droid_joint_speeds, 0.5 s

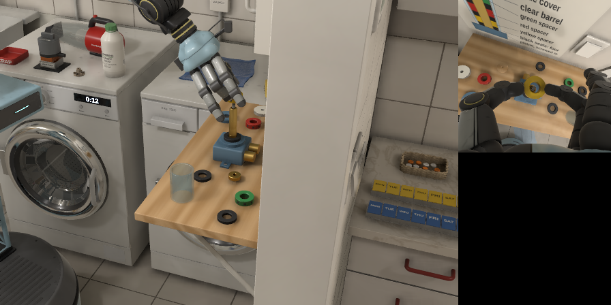R joints -48 24 -39 101 36 21 52, 835 232 1146, 64 15 -75, 39 -91 15, 36, tips 0 -31 158, 30 101 173, 0 28 160, -30 102 173. Torso joints 460. Base. Camera 1459 -909 1799, -41 74 -53, 87 50 2

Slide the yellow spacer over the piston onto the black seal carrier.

[0.01, 0.05, 0.06, 0.09, 0.02, -0.19, -0.03, 0.86, 0.000, 0.000, 0.000, 0.000, 0.000, 0.000, 0.000, 0.000, 0.000, 0.000, 0.000, 0.000, 0.000, 0.000, 0.000, 0.000]
